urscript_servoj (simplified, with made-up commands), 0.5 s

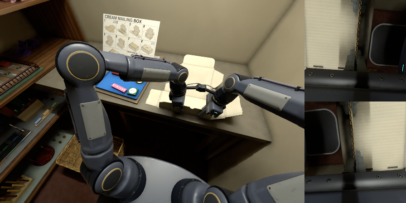R joints -3 18 10 106 -10 58 -72, 419 -131 40, 1 26 -97, 100 -1 0, 3. L joints -19 32 17 98 -16 55 -47, 419 -27 41, 1 -26 -97, -100 1 -1, 3. Torso joints 359. Base. Head 16 52. Camera 44 20 546, 59 17 -79, 28 -96 0
right: servoj([-0.0489, 0.3099, 0.1768, 1.8435, -0.1705, 1.0129, -1.2545])
right: rq_move(249)
left: servoj([-0.3301, 0.5504, 0.2953, 1.7025, -0.2782, 0.9685, -0.8272])
left: rq_move(249)
set_torso([0.359])
set_base([0.000, 0.000, 0.0000])
set_head([0.2788, 0.9073])

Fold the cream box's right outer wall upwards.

right: servoj([-0.0487, 0.3103, 0.1765, 1.8418, -0.1689, 1.0170, -1.2531])
right: rq_move(255)
left: servoj([-0.3280, 0.5546, 0.2939, 1.7076, -0.2787, 0.9620, -0.8278])
left: rq_move(168)
